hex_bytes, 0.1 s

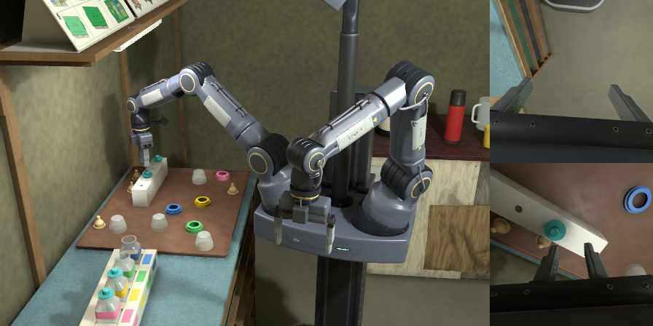R -383 835 1864, 0 100 0, 46 -1 -89, 36. L 128 709 1102, 0 100 0, 93 0 -37, 110. Base. Camera 988, -1 41 91, 100 1 0

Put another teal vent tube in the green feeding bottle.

82B7A7861800800800AC58067FF7FE800800800000800800800
